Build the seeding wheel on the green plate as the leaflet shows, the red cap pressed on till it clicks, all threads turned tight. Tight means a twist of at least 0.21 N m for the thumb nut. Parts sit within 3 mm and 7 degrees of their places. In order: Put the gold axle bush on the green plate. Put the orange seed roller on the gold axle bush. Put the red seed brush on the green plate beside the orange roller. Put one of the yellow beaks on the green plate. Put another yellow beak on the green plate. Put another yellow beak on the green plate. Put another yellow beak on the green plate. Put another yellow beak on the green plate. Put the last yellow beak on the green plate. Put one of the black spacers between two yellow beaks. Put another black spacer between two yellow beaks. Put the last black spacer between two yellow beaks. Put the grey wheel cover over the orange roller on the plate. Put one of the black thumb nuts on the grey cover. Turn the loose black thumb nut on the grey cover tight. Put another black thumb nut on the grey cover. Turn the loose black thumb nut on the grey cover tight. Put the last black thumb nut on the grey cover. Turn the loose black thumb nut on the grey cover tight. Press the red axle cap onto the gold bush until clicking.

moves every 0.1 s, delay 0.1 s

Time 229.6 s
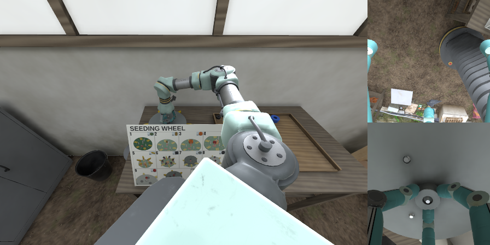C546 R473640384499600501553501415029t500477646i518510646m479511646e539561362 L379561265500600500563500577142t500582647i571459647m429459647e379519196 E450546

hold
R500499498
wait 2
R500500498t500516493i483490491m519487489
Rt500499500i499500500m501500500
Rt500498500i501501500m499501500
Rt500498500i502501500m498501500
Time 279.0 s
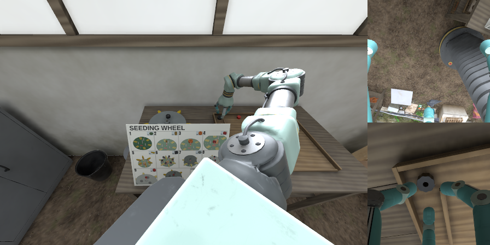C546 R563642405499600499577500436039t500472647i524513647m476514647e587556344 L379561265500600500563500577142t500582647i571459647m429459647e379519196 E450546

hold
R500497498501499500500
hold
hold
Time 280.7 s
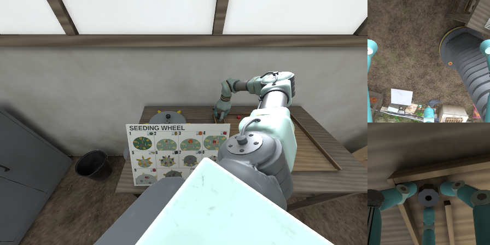C546 R562651406500600500577500436039t500472647i524513647m476514647e583559346 L379561265500600500563500577142t500582647i571459647m429459647e379519196 E450546

Rt500506500i495497500m504497500
Rt500506500i495497500m504497500
R500498499t500506500i495497500m504498500
Rt500502499i498499499m502499499
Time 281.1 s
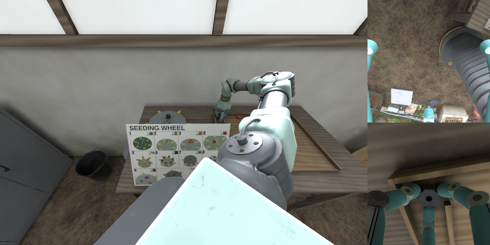C546 R562651406500600500577500436027t500479647i519511647m480511647e583559346 L379561265500600500563500577142t500582647i571459647m429459647e379519196 E450546

Rt500505497i494496496m506497497
Rt500508496i490493494m510494495
R499496498500499500500t500509496i488492494m512493495
R495482497500496500500
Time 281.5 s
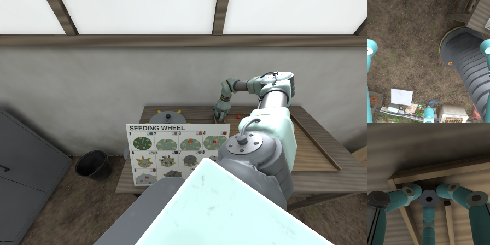C546 R562651406500600500577500436025t500480647i518510646m481511646e583559346 L379561265500600500563500577142t500582647i571459647m429459647e379519196 E450546

R486468495500490500500t500509496i489493495m511494495
R466462489500475500500i489494495
R444464484500460500500
R428471479500447500500
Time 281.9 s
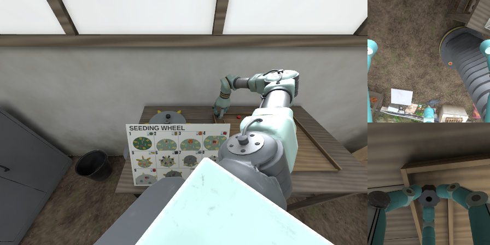C546 R556642404500600500586500449025t500480647i518510646m481511646e585556345 L379561265500600500563500577142t500582647i571459647m429459647e378519196 E450546

R419478477500441500500
R417483476500439500500
R416486475500438500500e467513521
R416487475500438500500e459513523
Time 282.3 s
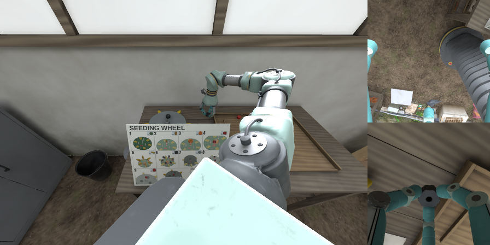C546 R532636397501600500600499510025t500480647i517510646m481511646e579559350 L379561265500600500563500577142t500582647i571459647m429459647e379519196 E450546

R415487475500438501500e453511524
R415487475500438501500e447511524
R415487475499438500500e442507523
R415487475500437500500
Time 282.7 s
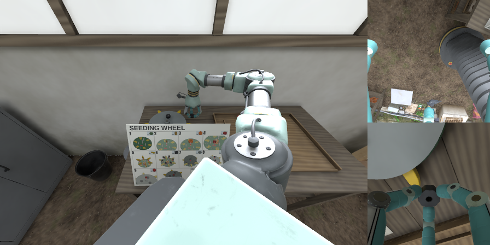C546 R505632390500600500571500570025t500480647i517510646m481511646e564563357 L379561265500600500563500577142t500582647i571459647m429459647e379519196 E450546

R415487476500438500500
R417487476500438500500
R420488476500440500500
R430489478500448501500
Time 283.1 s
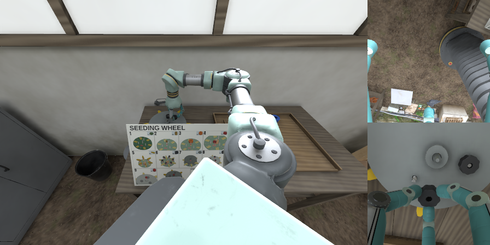C546 R478629382500600500510500599025t500480647i517510646m481511646e543562362 L379561265500600500563500577142t500582647i571459647m429459647e379519196 E450546

R443491482500458501500
R464494488500473501500
hold
hold
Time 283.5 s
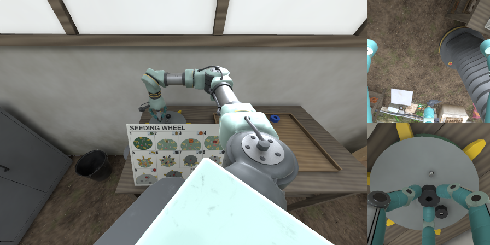C546 R461627377500600500467500594025t500480647i517510646m481511646e530561363 L379561265500600500563500577142t500582647i571459647m429459647e380519196 E450546

hold
R500498499
hold
hold
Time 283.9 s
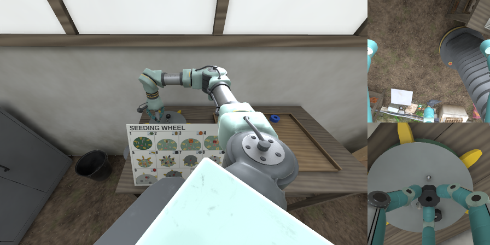C546 R460626377499600500464500593025t500480647i517510646m481511646e530561363 L379561265500600500563500577142t500582647i571459647m429459647e379519196 E450546

Re495495500
Re494485501
Re492479500
Re491477500
